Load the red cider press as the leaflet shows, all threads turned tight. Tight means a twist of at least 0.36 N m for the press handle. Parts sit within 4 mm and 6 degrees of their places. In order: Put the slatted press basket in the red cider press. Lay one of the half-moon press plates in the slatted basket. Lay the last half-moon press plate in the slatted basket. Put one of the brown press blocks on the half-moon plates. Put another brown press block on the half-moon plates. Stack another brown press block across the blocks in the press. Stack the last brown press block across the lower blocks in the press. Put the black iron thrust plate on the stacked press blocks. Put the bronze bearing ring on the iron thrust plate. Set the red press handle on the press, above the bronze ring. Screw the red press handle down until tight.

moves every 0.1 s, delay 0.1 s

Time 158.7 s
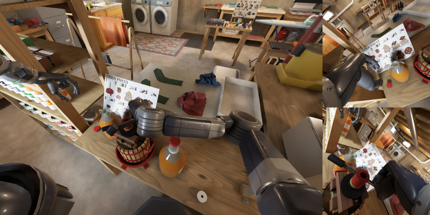C548 R473606332488595527462470587000t521544580i518545623m506544574r490540566l478538560e566586305 L396593355514599497458503409037t515479624i524427626m506427625r490460566l479461560e375569261

R501500498
Ri500502501
R502499499i500500501
R502499488i500501500
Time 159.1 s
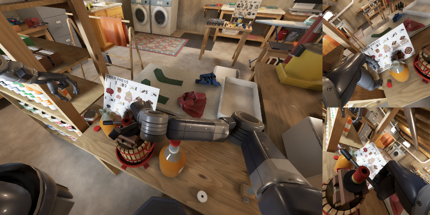C548 R474606331488596527462470587000t521544580i517548624m506544574r490540566l478538560e567586305 L396593355514599497458503409037t515479624i524427626m506427625r490460566l479461560e375569261

R502499470
R493500460e482502502
R478501459e465498504
R465500473e455496504
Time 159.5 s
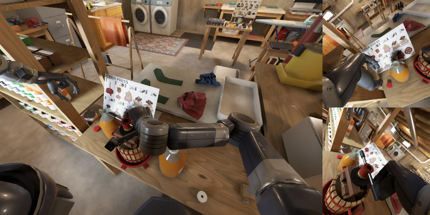C548 R473606321488595527462470587000t521544580i517547624m506544574r490540566l478538560e562587304 L396593355514599497458503409037t515479624i524427626m506427625r490460566l479461560e375569261

R457501492i500501500e455494502
R460500512i500501500e466494500
R469500529e481493500
R487500540e499493502
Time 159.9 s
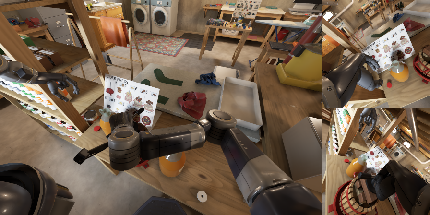C548 R457607318489596527462471588000t521544580i518545624m506544574r490540566l478538560e545585306 L396593355514599497458503409037t515479624i524427626m506427625r490460566l479461560e375569261

R507500543i499503501
R521499537
R526499524i499504501
R521499510i499504501
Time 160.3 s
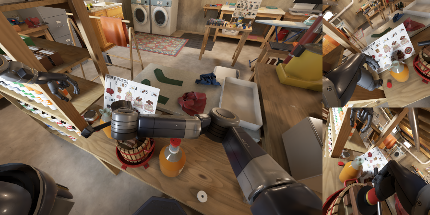C548 R458607336489596527462471588000t521544580i518545624m506544574r490540566l478538560e552584307 L396593355514599497458503409037t515479624i524427626m506427625r490460566l479461560e375569261

R510499502i499505501
hold
R501500499i499505502
Ri499506502
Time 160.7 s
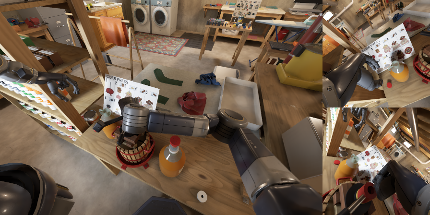C548 R461607338488596527462470587000t521544580i517547624m506544574r490540566l478538560e554585306 L396593355514599497458503409037t515479624i524427626m506427625r490460566l479461560e375569261

R503500499i500502501
R505499499i500498499
R505499499
R506499499
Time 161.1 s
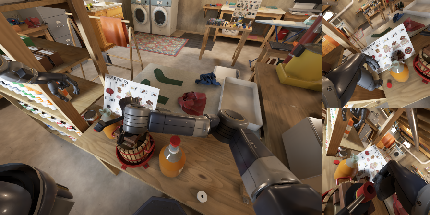C548 R462607338488596527462470587000t521544580i517551625m506544574r490540566l478538560e555585306 L396593355514599497458503409037t515479624i524427626m506427625r490460566l479461560e375569261

R507499499i501496499e506496501
R508499499e506496501
R509499498i501494498e506499500
R508499498i500496499e504502499
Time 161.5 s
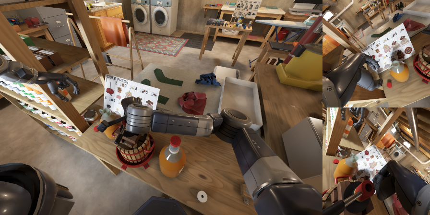C548 R464607338488595527462470587000t521544580i517550625m506544574r490540566l478538560e558584306 L396593355514599497458503409037t515479624i524427626m506427625r490460566l479461560e375569261

R508499498
R509499497
R510499497i501495498
R510499497
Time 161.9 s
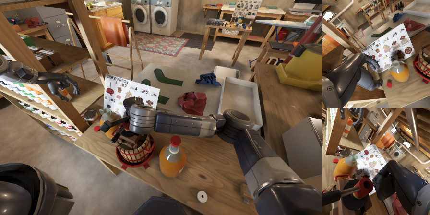C548 R466607337488595527461470587000t521544580i517550625m506544574r490540566l478538560e560585306 L396593355514599497458503409037t515479624i524427626m506427625r490460566l479461560e376569261

R510499497
R510500496i500494498
R511500495i500493498
R512499495
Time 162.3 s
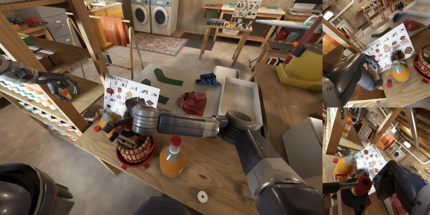C548 R468607336487595527461470587000t521544580i517551625m506544574r490540566l478538560e562586305 L396593354514599497458503409037t515479624i524427626m506427625r490460566l479461560e376569260

R502499499500500500500i501491497
Ri502487496
Ri501490497
Ri502489496
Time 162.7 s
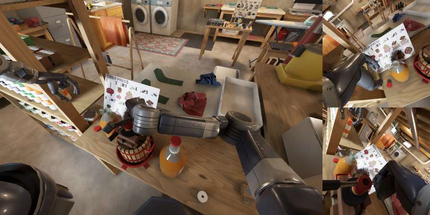C548 R468607336487595527461470587000t521544580i517551626m506544574r490540566l478538560e562586305 L396593354514599497458503409037t515479624i524427626m506427625r490460566l479461560e376569261

hold
Ri502489496
R503497498i502489496
R500492499i502488496
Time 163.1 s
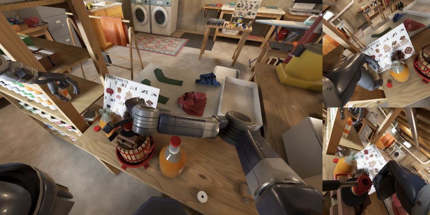C548 R468607337487595527461470587000t521544580i517550625m506544574r490540566l478538560e562586305 L396593354514599497458503409037t515479624i524427626m506427625r490460566l479461560e376569260

R498484498
R502472491i501490496
R507466481i500497499e498483506
R516474468i499503501e504489503
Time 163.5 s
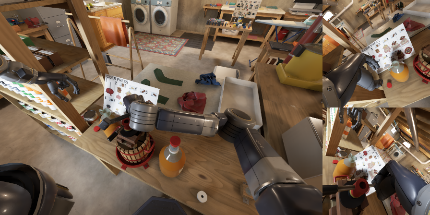C548 R467601336487595527461470587000t521544580i519541622m506544574r490540566l478538560e559583306 L396593354514599497458503409037t515479624i524427626m506427625r490460566l479461560e375569261

R524486457i499502501e509497500
R528492453i500502501e508500499
R528493452e504499500
R527492452i500502501e500495502
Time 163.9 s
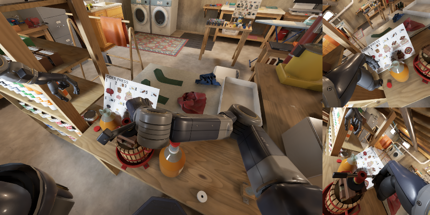C548 R477592317487595528461469587000t521544580i518545624m506544574r490540566l478538560e562580307 L396593355514599497458503409037t515479624i524427626m506427625r490460566l479461560e375569261

R525493456i499502501e498482504
R519495465e499475506
R514496476e499477504
R508498487e500487502
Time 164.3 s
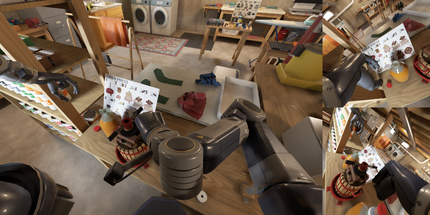C548 R487589300487595528461469587000t521544580i517547624m506544574r490540566l478538560e562571309 L396593355514599497458503409037t515479624i524427626m506427625r490460566l479461560e375569261

hold
R501500499500500500500
hold
hold
hold
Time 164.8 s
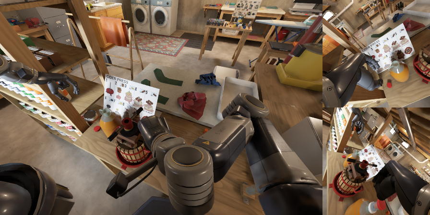C548 R488589299487595527461470587000t521544580i517547624m506544574r490540566l478538560e562570309 L396593355514599497458503409037t515479624i524427626m506427625r490460566l479461560e375569261

hold
R500500498
hold
R500499498
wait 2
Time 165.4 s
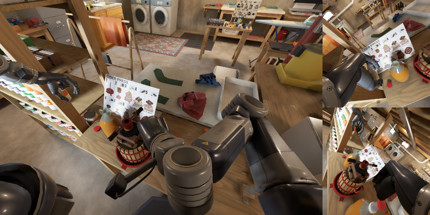C548 R487589298487595527461470587000t521544580i517547624m506544574r490540566l478538560e561570309 L396593355514599497458503409037t515479624i524427626m506427625r490460566l479461560e375569261

hold
Rt500500503i500504501m500500501
Rt499497520i499520504m500501513
Rt496478540i500540504m499514535
Rt495455539i503547500m499545547l501501500
Rt496451523i505537496m500554535
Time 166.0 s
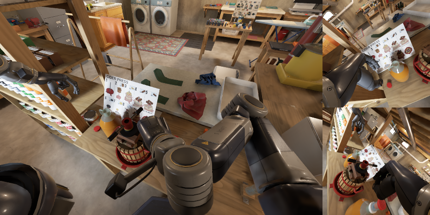C548 R487589298487595527461470587000t520541601i516567629m506545590r490540566l478538560e561570309 L396593355514599497458503409037t515479624i524427626m506427625r490460566l479461560e375569261

Rt498463505i506521496m502547515
Rt499482498m501525502
hold
Ri501502499
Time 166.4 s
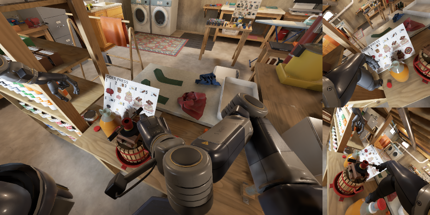C548 R487589298487595527461470587096t515490624i523604625m506602626r490540566l479539560e561570309 L396593355514599497458503409037t515479624i524427626m506427625r490460566l479461560e375569261

Ri501501500
Rm500501500
hold
hold
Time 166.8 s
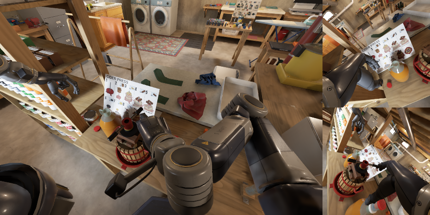C548 R487589298487595527461470587096t515488623i524606624m506606626r490540566l479539560e561570309 L396593355514599497458503409037t515479624i524427626m506427625r490460566l479461560e375569261

hold
hold
hold
hold
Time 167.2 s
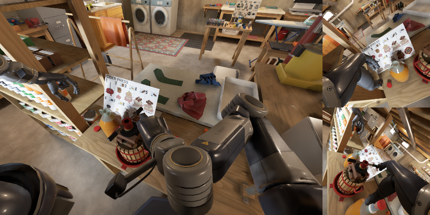C548 R487589298487595527461470587096t515488623i524606624m506606626r490540566l479539560e561570309 L396593355514599497458503409037t515479624i524427626m506427625r490460566l479461560e375569261

done
